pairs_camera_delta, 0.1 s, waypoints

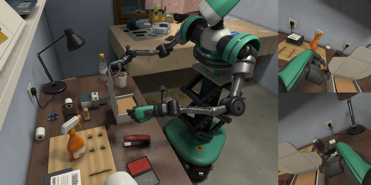R -163 -108 1242, -2 89 -46, -100 -2 -1, 24, tips 15 27 124, 24 66 125, 6 67 125, -10 40 66, -22 39 59. L -39 85 976, -56 -2 83, 80 -28 53, 12, tips 15 -27 124, 15 -66 125, 6 -44 75, -10 -40 66, -22 -39 60. Base. Camera 821, 0 -81 -58

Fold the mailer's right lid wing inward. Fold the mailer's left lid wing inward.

R: position x=-40 y=+16 z=-13 rotation rx=-2.1 ry=+1.6 rz=+0.0 grip=-1 thumb thumb_x=+0 thumb_y=+1 thumb_z=+0 index index_x=+0 index_y=+0 index_z=+0 middle middle_x=+0 middle_y=+0 middle_z=+0 ring ring_x=+0 ring_y=+0 ring_z=+0 little little_x=+0 little_y=+0 little_z=-1 | L: position x=-59 y=+7 z=-3 rotation rx=+5.6 ry=-0.1 rz=-2.7 grip=-1 thumb thumb_x=+0 thumb_y=+1 thumb_z=+0 index index_x=-1 index_y=+0 index_z=+0 middle middle_x=+0 middle_y=+0 middle_z=+0 ring ring_x=+0 ring_y=+0 ring_z=+0 little little_x=+1 little_y=+0 little_z=-1 | base forward=+1 left=+0 turn_left=-0.1
